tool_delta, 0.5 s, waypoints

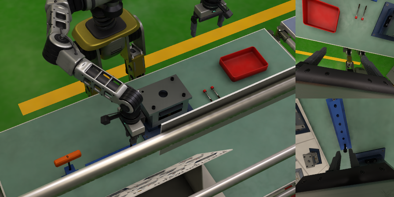R -31 1342 849, 0 100 0, -47 0 88, 25. L 250 1243 1282, 0 100 0, -88 0 -47, 110. Base. Camera 2374, 2 80 60, 100 -2 0

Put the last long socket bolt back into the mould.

R500502517500501500500 L500500500500500500501
